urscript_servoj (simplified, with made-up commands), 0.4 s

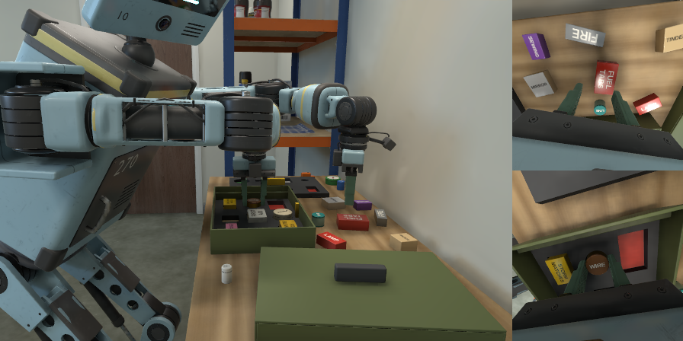R joints 120 -10 -97 90 89 -83 -2, 374 141 30, 0 1 -100, 98 20 0, 38. L joints 125 13 -97 65 96 -87 45, 619 79 75, -1 0 -100, -11 -99 0, 54. Torso joints 351. Base. Camera 491 -792 341, -11 97 -23, 99 12 1
right: servoj([2.0946, -0.1729, -1.6846, 1.5676, 1.5509, -1.4551, -0.0341])
right: rq_move(167)
left: servoj([2.1766, 0.2294, -1.6872, 1.1265, 1.6743, -1.5116, 0.7786])
left: rq_move(130)
set_torso([0.351])
set_base([0.000, 0.000, 0.0000])

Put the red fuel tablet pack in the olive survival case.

right: servoj([2.0935, -0.1723, -1.6853, 1.5681, 1.5500, -1.4538, -0.0340])
right: rq_move(173)
left: servoj([2.1465, 0.1576, -1.7270, 1.0236, 1.6803, -1.4640, 0.8658])
set_base([0.000, 0.000, 0.0001])
